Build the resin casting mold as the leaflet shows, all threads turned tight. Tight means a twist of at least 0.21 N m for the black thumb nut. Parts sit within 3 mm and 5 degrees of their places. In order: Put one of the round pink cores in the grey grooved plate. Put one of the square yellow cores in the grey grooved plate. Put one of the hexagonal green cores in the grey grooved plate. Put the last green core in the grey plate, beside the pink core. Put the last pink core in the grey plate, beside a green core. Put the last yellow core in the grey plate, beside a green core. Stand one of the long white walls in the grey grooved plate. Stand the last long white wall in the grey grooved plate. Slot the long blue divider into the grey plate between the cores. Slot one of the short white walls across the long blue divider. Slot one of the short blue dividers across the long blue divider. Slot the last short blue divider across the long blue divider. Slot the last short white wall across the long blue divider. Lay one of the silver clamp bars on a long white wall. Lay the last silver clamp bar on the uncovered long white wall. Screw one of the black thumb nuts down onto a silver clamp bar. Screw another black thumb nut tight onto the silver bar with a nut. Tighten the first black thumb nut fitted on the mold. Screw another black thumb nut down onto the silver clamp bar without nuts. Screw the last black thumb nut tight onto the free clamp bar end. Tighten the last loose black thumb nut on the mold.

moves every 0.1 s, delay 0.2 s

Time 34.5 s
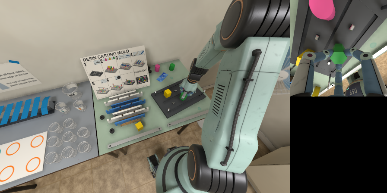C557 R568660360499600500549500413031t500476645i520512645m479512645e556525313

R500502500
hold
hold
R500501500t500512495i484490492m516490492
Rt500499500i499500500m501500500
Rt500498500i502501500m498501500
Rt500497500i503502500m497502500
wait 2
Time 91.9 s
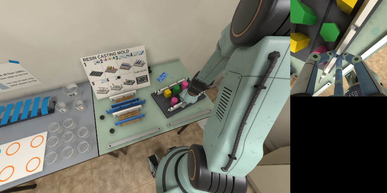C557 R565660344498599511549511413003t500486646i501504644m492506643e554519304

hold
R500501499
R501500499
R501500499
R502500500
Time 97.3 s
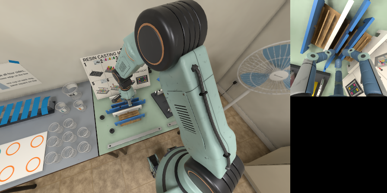C557 R474657345500600500467500594023t500480647i517510646m483510646e512528303

R499506500
R499511500
R500514500
R500513500
R500509500
R500504500
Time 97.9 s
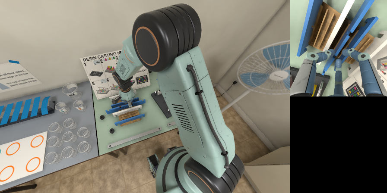C557 R473662345500600500467500594023t500480647i517510646m483510646e510531306

hold
hold
Rt500505500i496498500m503498500
hold
Rt500505500i496498500m503498500
Rt500505500i496498500m504498500
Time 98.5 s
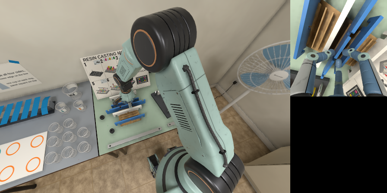C557 R473664345500600500467500594020t500482647i516509646m484509646e509532306

Rt500505500i496498500m503498500
Rt500501500i498499500m504498500
Rt500504498i496497498m504497498
Rt500510494i488492492m512492492
Rt500517490i481488487m518489487
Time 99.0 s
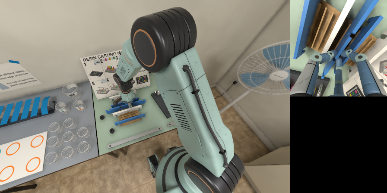C557 R473663345500600500467500594012t500486647i512508647m488508647e509532306

Rt500518490i483488488m517488488
Rt500518490i487488491m512489491
Ri489488491
Rt500517491m511488492
Ri489487491
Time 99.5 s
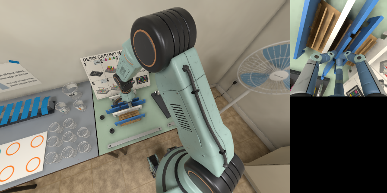C557 R473664345500600500467500594004t500488646i506506644m494506643e509532306

hold
R500496500m510488491
R500488500
R500474500t500518490i490487491m509487491
R500458501
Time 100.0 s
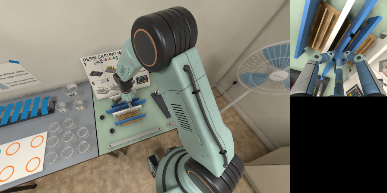C557 R473661345500600500467500594003t500487646i506506644m494506644e510531305

R506451502i485490489m514490490
R517453504500499500500
R531465508500498500500
R544481513500498500500
R553493515499497500500
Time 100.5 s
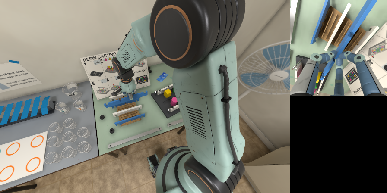C557 R481638347499600500465499594003t500488646i506506644m494506644e522519296

R556498516499497500500
R557500516500497500500
R557500516500497501500
R557500516500497501500
R558500517500497500500
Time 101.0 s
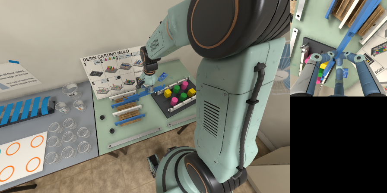C557 R511637356497600499460500592003t500488646i506506644m494506644e534515296

R557500516500497500500
R557500516500497500500
R558500517500498500500
R558501517500498500500t500517491i486488489
R555502516500497500500
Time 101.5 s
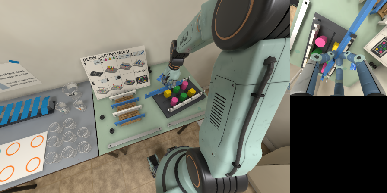C557 R543637365496600499455499589003t500488646i506506644m494506644e545517300

R551505515500497500500
R540510511500498500500
R525515507
R512513504
R504506501
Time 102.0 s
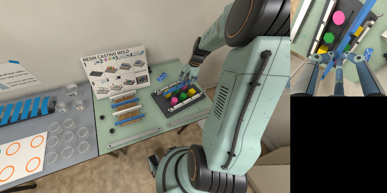C557 R567641371494600498452499587003t500488646i506506644m494506644e555522308

R500501500
Rm513488490
R500500500
hold
hold
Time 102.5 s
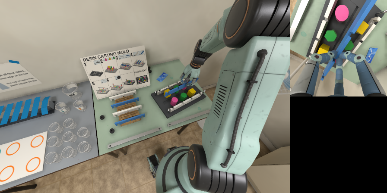C557 R568642372495600498452499588003t500487647i506506644m494506644e555523309

hold
R500499499503500496500
R501500497505500493500
R500504497504500495500
R500510499502500497500
R501520500
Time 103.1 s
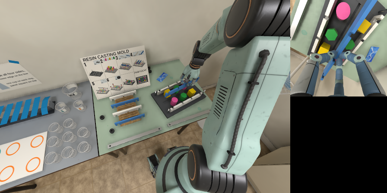C557 R569643371501600503452498587003t500487647i506506644m494506644e554521307

R500528500
R500526500
R500517500
R500508499
hold
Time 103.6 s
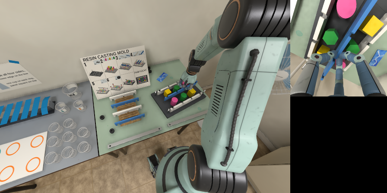C557 R569654371503600504452498588003t500487647i506506644m494506644e554526313

hold
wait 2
R500501501
R500502501
R499503500
R499503500
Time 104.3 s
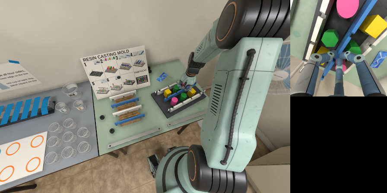C557 R569656371503600504452498587003t500487647i506506644m494506644e554527314

R500505500500500501500
R500506500
R500505499
hold
R501500498
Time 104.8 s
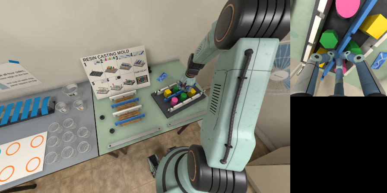C557 R568658371502600504452497587003t500487647i506506644m494506644e555528316

R501500498
R499501500499500499500
R496501501497500498500i486489489m514490490
R495502502496499498500
R495502502496499498500
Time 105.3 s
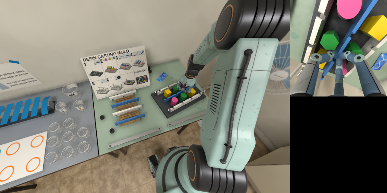C557 R568659371503600503452499588003t500487647i506506644m494506644e554529316

R498501501497500498500
R499500500
hold
hold
Rt500513493i489492492m510492492
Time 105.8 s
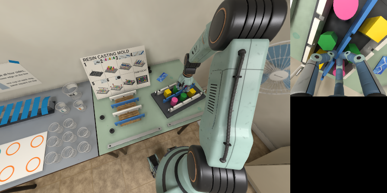C557 R567659371506600498451505587003t500488647i506506644m494506644e553530318

Rt500505498i496497498m504497498
Rt500499500i501501500m499501500
Rt500497500i503502500m497502500
Rt500495499i505503500m496503500
Rt500495499i509504501m494502501
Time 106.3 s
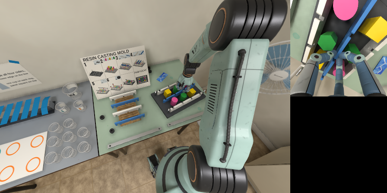C557 R567659371506600498451505587007t500485647i506506644m492507644e553530318

Ri511504503m494502502
Rt500498500i512505504m494501502
Ri511506504
Ri510507504
Rm498500501
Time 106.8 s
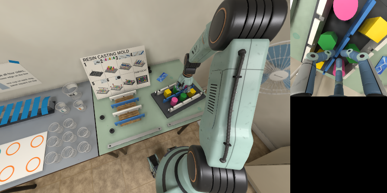C557 R567659371506600498451505587020t500481646i516506645m485509646e553530318

Ri507508504
Rt500499501
Ri504508503
Ri503508502
R500501501i502508502
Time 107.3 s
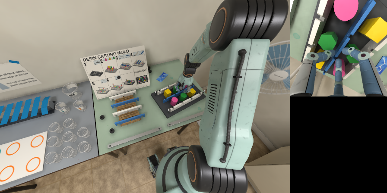C557 R567659371506600498451504587024t500481647i521508647m483509647e553530318

R499495501i501509502
R498487501500499500500i500509501
R492478498500494500500t500501500i499506500
R484474493500486500500t500498500i501504500m498502500
R470482487499473501500i499498499
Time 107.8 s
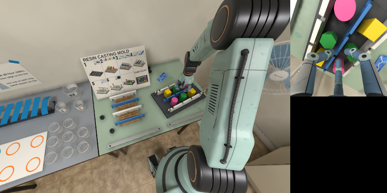C557 R565653371506600498448504585027t500480647i520516648m483509647e552526314

R459492483498463502500i499495499
R451497481498456502500i498494498
R449499480498454502500
R448500479498453502500
R448500479498452502500
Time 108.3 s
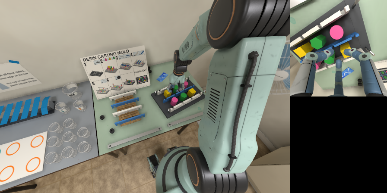C557 R543648362505600499405505532028t500478647i519512647m481511647e543520305

R448500479498453502500
R448500479498453502500
R448500479499453502500
R448499479499453502500
R449500479499453502500
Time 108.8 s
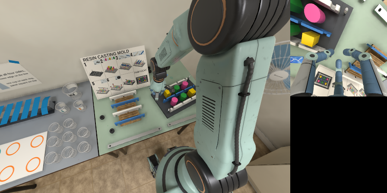C557 R514648350503600500417503444028t500478647i519511646m481511647e532518299

R448500479499453502500
R448500479499453502500
R449503480499454502500
R453512482499457502500
R459521484499462502500
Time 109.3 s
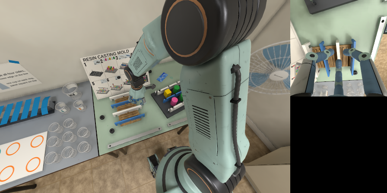C557 R485649338502600500491500400028t500478647i519511646m481511647e520519296

R472522489500474502500
R484518494500486502500
R494510497500494501500
hold
hold
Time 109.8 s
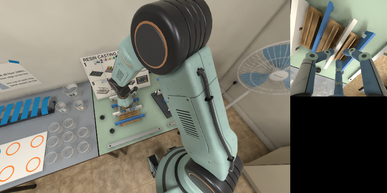C557 R471658333500600500534500406028t500478647i519511646m481511647e510526298

hold
hold
R500504501500501500500
R501508502
R500512501
R500515501
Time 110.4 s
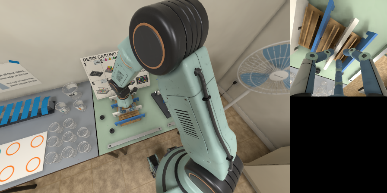C557 R472660333500600500533500406028t500478647i519511646m481511647e510527299

R500513500
R500509500
hold
hold
Rt500506499i496497500m504497500
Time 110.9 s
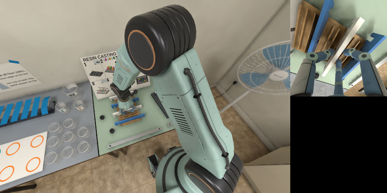C557 R472665333500600500533500406028t500478647i519511646m481511647e507530302

hold
Rt500506500m504497500
Rt500505500i496498500m505497500
Rt500499500i499500500m505497500
R500501500t500504498i495497498m505497497
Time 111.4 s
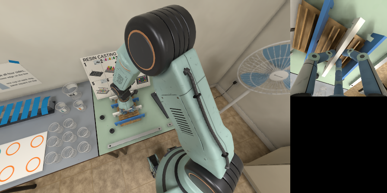C557 R472665333500600500533500406019t500483647i515509647m485509647e507530302

Rt500514493i485490491m515491490
Rt500523488i476485483m523486483
Rt500524486i476485482m523484482
Rt500525485i483485486m516484487
Rm515484487
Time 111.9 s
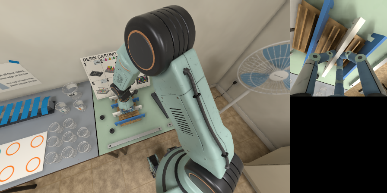C557 R472666333500600500533500406006t500485646i506507643m495507643e507530302

Rt500524486i485484487m514484487
Rm514483487
R500498500
R500491500i486483487m513482488
R500481500
R501466500500501500500
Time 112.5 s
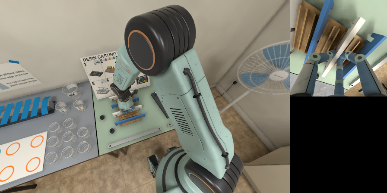C557 R472664333500600500533500406006t500485646i506507643m495507643e508529301

R503453500500502500500t500524486i481486484m519486484
R512453503500507500500
R524462507500515500500
R538478513499524499500
R550491516499531499500
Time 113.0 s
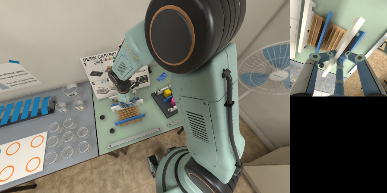C557 R477643335499600501522501402006t500485646i506507643m495507643e520517292

R556498517500535499500
R558500517501536499500
R557501517500536499500
R558500518500536500500
R558501518500536499500
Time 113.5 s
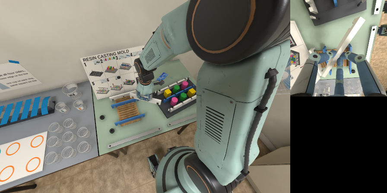C557 R507640344500600500459500409006t500485646i506507643m495507643e533513291

R556502517501535499500
R548510515501530499500
R537519512500523499500
R522522507500513499500
R509520503500505499500
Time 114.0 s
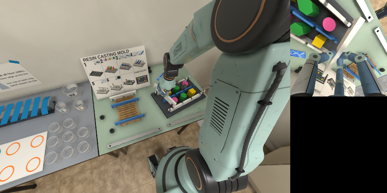C557 R534645352499600500415500447006t500485646i506507643m495507643e541515297

R502512501t500523487m518484484
hold
hold
R500500499501500500500
hold
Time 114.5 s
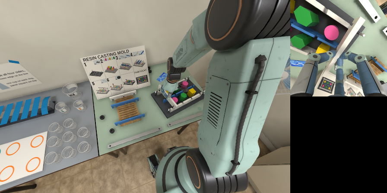C557 R537650353500600500413500451006t500485646i506507643m495507643e541517301

R500499500
hold
hold
R499503501500501498500
R498506502501501497500
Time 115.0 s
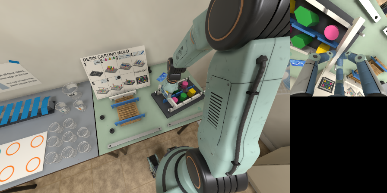C557 R537650353500600501413501451006t500485646i506507643m495507643e541517301

R499510502
R500513500
R500515500
R500515500
R500511500
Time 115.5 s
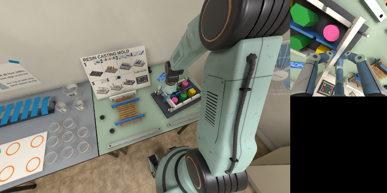C557 R536656353503600502413503452006t500485646i506507643m495507643e540520305

R500507499500501500500
R500503500
hold
hold
Rt500518491i485489489m514488488
